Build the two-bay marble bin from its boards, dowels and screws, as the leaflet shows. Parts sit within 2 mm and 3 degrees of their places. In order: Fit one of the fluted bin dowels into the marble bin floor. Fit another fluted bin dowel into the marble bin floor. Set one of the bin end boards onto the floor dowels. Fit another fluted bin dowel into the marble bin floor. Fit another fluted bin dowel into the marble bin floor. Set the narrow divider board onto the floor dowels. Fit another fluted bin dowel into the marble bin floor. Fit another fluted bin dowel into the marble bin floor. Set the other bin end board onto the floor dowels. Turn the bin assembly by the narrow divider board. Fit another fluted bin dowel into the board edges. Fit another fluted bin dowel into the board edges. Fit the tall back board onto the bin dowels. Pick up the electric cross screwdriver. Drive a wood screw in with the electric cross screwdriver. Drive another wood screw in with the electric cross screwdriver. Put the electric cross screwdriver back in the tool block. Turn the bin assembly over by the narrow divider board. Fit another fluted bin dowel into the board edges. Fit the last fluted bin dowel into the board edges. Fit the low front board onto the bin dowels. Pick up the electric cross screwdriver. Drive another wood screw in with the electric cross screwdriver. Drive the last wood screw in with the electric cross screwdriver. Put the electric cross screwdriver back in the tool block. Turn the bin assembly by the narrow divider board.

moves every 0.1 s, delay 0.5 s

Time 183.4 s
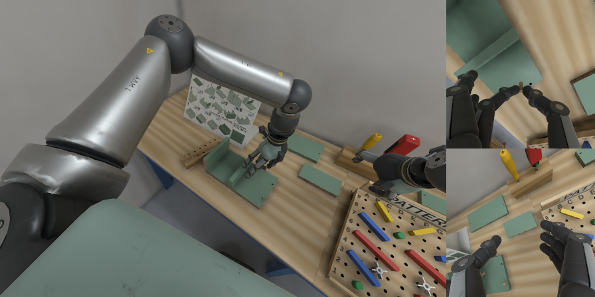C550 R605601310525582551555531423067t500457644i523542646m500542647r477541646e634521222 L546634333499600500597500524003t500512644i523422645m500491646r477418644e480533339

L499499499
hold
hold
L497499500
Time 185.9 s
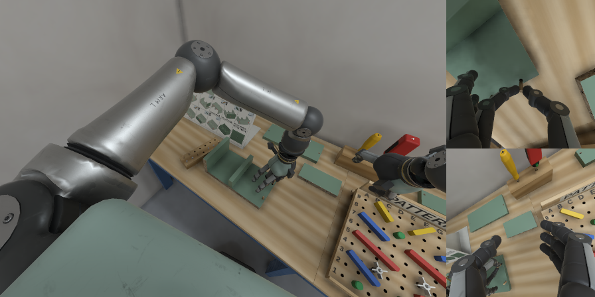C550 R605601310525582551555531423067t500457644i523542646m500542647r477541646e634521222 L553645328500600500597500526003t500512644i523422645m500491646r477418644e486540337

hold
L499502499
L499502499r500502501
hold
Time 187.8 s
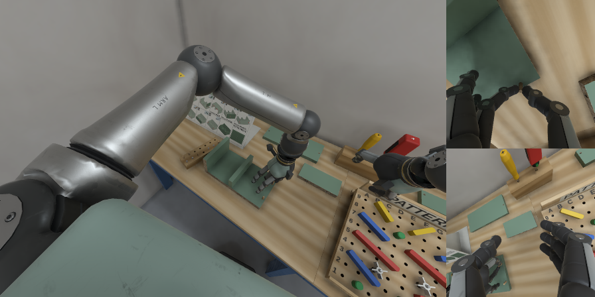C550 R605601310525582551555531423067t500457644i523542646m500542647r477541646e634521222 L553648328500600500597500526004t500511644i523423645m500490647r477422645e487542337

L494489498t500504500m500496500
L491491497i500490495m500495500r500490495
L490494497i500486492r500486492
L490497497i500486492r500483490
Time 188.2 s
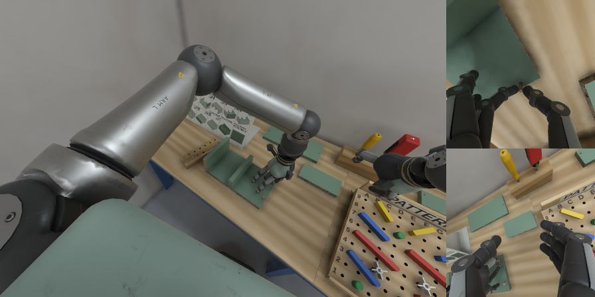C550 R605601310525582551555531423067t500457644i523542646m500542647r477541646e634521222 L552647328500600500597500525007t500513644i523423645m500489647r477422645e486541337

L493499498i500487491r500487491
L496500499i500487491r500489492
L498502499i500490492r500492494
L499504499
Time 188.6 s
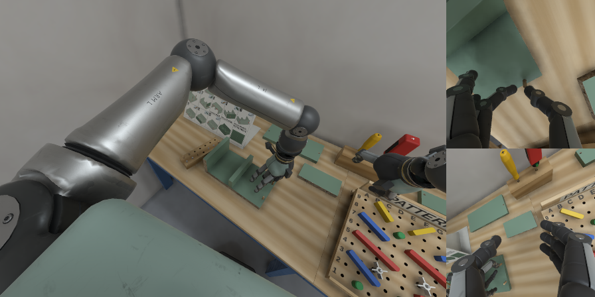C550 R605601310525582551555531423067t500457644i523542646m500542647r477541646e634521222 L550644327500600500597500526014t500516644i523416642m500485647r477415642e483539339

L499504499i500497497
L499505499t500501501r500499499
L498507499t500502501
L498508499
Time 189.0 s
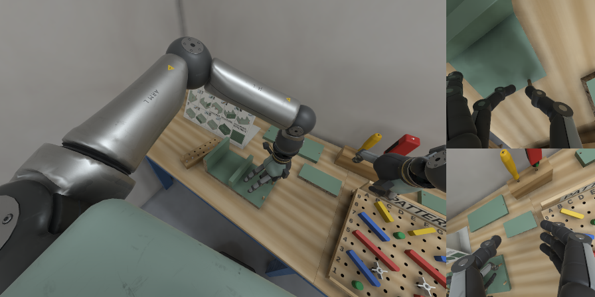C550 R605601310525582551555531423067t500457644i523542646m500542647r477541646e634521222 L548644327500600500597500526016t500517644i523402633m500484647r477402633e482539339

L498509499t500503502
L497510499t500504502
L497511499
L497511499t500506503
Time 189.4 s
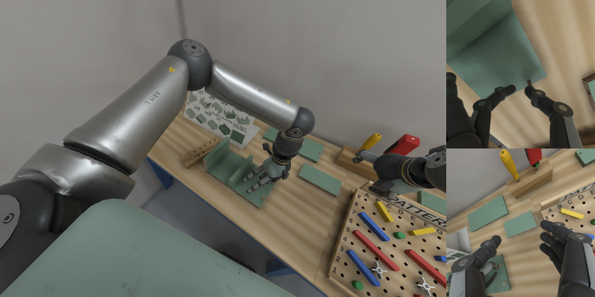C550 R605601310525582551555531423067t500457644i523542646m500542647r477541646e634521222 L548645327501600500597499526015t500516644i523398629m500484647r477398630e482540339

L496510499
Lt500508504
L496510499t500509504
hold
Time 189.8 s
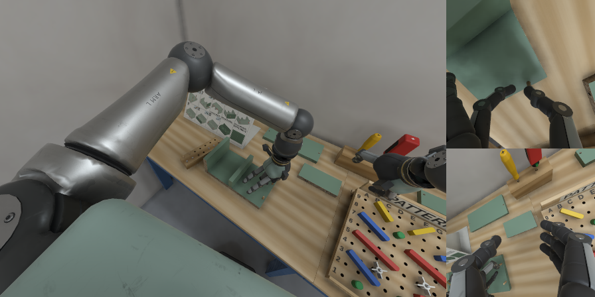C550 R605601310525582551555531423067t500457644i523542646m500542647r477541646e634521222 L549647328502600501597498526013t500514643i523398629m500484647r477397629e482541340

R499501502500501501500t500498500i500501500m500501500r500502500 L496509499t500510505
R497511509498506505500t500495500i500505500m500505500r500505500 L496501499t500511505
R494521518497512509500t500492500i500508500m500508500r500509500 L496492499t500512505
R493528525495518514500t500489500i500511500m500511500r500511500 L498480499t500510504
R492530526493524517500t500488500i500512500m500512500r500512500 L498471499t500501500
R492529523492527517500t500488500i500511500m500511500r500511500 L499474499t500495498
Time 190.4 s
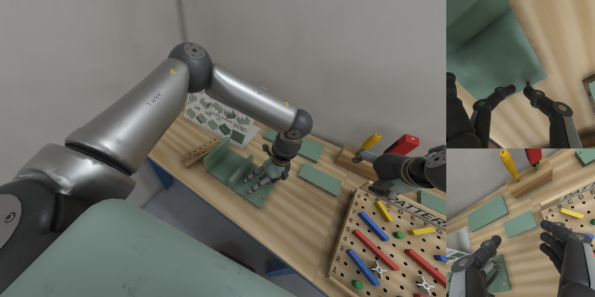C550 R605601310525582551555532422068t500457644i523542646m500542647r477542646e634521223 L549647328502600501597498526013t500514643i523398629m500484647r477397629e482541340

R492528522492527516500i500508500 L498484499t500493497
R493527523492528515500t500494500e484514539 L499492499
R494528523491529513500
R493528523490529511500
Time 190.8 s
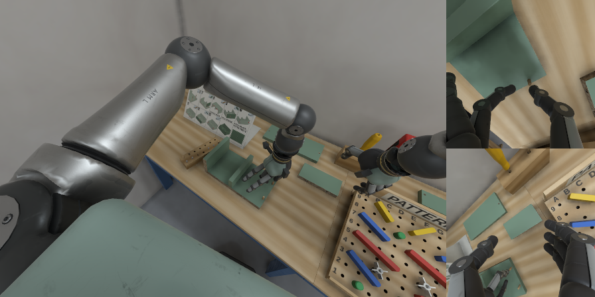C550 R603613319519590539526533409087t500447645i523552647m500552647r477552647e631524237 L548640327501600500597499526023t500525648i523398629m500484647r477397629e480536339

R492530524489528510500
R493533523489526508500
R494534520491522506500
R496529512495514503500
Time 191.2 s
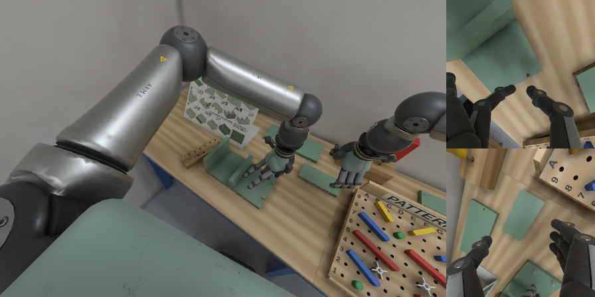C550 R601625329510597520479522405102t500439645i523560647m500559647r477559647e624530254 L548636327500600500597500526017t500519645i523398629m500484647r477397629e480534339

R499520504499506501500
R500509499500502500500
R500502498
hold
